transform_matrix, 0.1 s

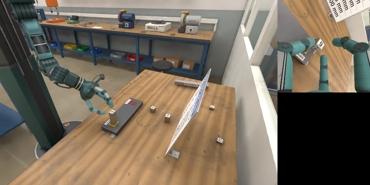R 600 -389 122, 78 -39 -48, -17 -88 45, 44, tips 0 -31 153, 26 15 152, -26 15 153. Base. Camera 776 -909 540, -5 84 -55, 100 5 -1
matrix: 0.598 -0.166 0.784 0.600 0.270 -0.879 -0.392 -0.389 0.754 0.447 -0.481 0.122; gripper: 0.044; thumb: 0.000 -0.031 0.153; index: 0.026 0.015 0.152; middle: -0.026 0.015 0.153
base: 0.000 0.000 0.000

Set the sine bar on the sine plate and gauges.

matrix: 0.623 -0.196 0.757 0.578 0.208 -0.892 -0.402 -0.366 0.754 0.408 -0.515 0.137; gripper: 0.055; thumb: 0.000 -0.039 0.153; index: 0.033 0.019 0.152; middle: -0.033 0.019 0.153
